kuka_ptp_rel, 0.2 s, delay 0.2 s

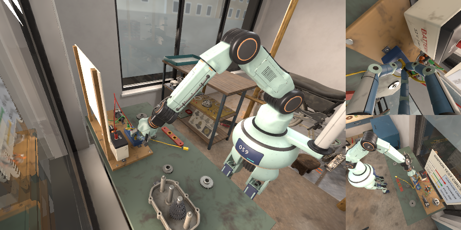R joints 22 47 94 -79 24 112, 565 -345 71, 28 -56 -78, 36 -69 62, 10, tips 0 -12 145, 9 9 146, -9 9 147. Torso joints 321. Base. Camera 818 234 613, -53 -65 -55, -81 58 9

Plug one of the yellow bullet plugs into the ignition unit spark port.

PTP_REL {A1 -0.05, A2 -0.31, A3 0.23, A4 -0.52, A5 0.14, A6 0.53}
GRIP(0.0)
